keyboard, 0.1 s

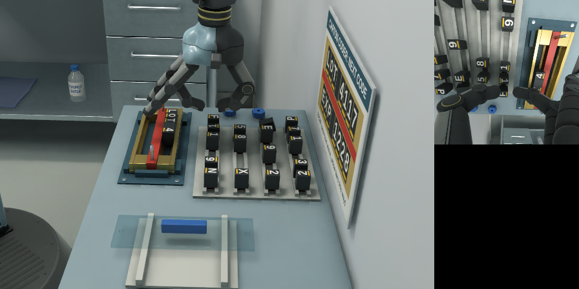R -2 490 944, -2 100 0, -100 -2 0, 22, tips 0 -24 158, 30 118 163, 0 22 160, -30 117 163. Base. Camera 572, 1 52 85, 100 -2 0

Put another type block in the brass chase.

> d1 f4 ring 0 1 -1
